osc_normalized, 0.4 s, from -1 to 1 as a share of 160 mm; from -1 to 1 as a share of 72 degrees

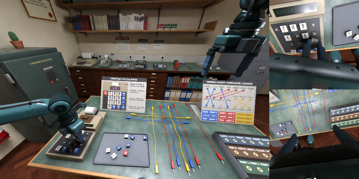R 463 -295 1197, 0 0 -100, 0 -100 0, 110. L 360 297 892, 1 -1 -100, -39 -92 0, 19. Base. Camera 119 6 1315, 86 6 -51, 7 -100 0

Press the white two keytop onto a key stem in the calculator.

[0.000, 0.000, 0.000, 0.000, 0.000, 0.000, -1.00, -0.061, 0.303, -0.046, -0.002, 0.000, 0.242, 0.76, 0.000, 0.000, 0.000]
